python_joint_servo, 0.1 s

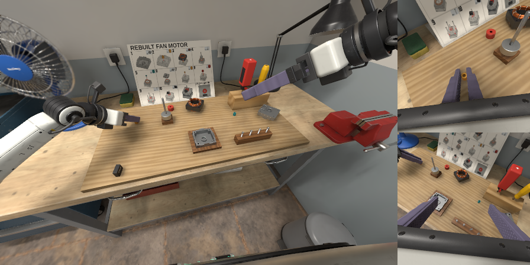R joints 95 75 -62 125 -88 73 24, 474 -232 1152, 61 36 -70, 50 -87 0, 128. L joints 52 49 -49 100 -126 59 18, 636 217 948, 67 -29 -69, -40 -92 0, 15. Torso joints 360. Base. Camera 150 -10 1330, 69 -9 -72, -12 -99 0
right.servo_j([1.651, 1.305, -1.087, 2.188, -1.530, 1.282, 0.424])
right.gripper.move(0.128)
left.servo_j([0.902, 0.856, -0.849, 1.754, -2.197, 1.030, 0.322])
left.gripper.move(0.015)
torso.move(0.360)
base.move(0.000, 0.000, 0.000)

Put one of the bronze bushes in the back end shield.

left.servo_j([0.935, 0.839, -0.846, 1.801, -2.198, 1.090, 0.354])
left.gripper.move(0.000)
